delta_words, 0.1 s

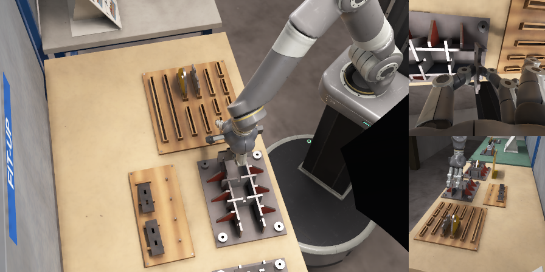R 135 1371 794, -2 99 13, -21 -13 97, 0, tips 0 -12 175, 30 107 171, 0 10 178, -30 98 175. Base. Camera 1477, 2 85 53, 100 -3 0

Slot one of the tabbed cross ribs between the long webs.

R down 4 tipaway 0t500524487i500501499m500464478r500500500 B500500500
